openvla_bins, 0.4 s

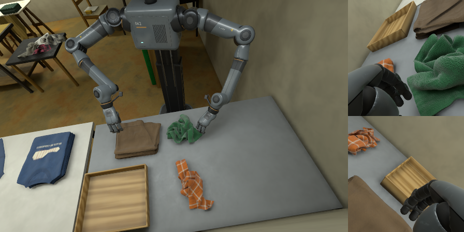R -329 57 963, 10 55 83, 24 80 -56, 44, tips 17 16 124, 26 77 125, 6 78 124, -15 77 121. L 189 70 1030, 10 58 81, 72 -60 34, 38, tips 17 -20 124, 26 -74 124, 6 -74 124, -15 -74 121. Base. Camera 999, -10 -56 -82

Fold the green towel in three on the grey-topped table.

128 128 128 128 128 128 119 128 128 128 128 128 128 128 128 128 128 128 128 125 150 152 131 138 143 99 128 128 128 128 128 128 128 128 128 128 128 128 128 128 128
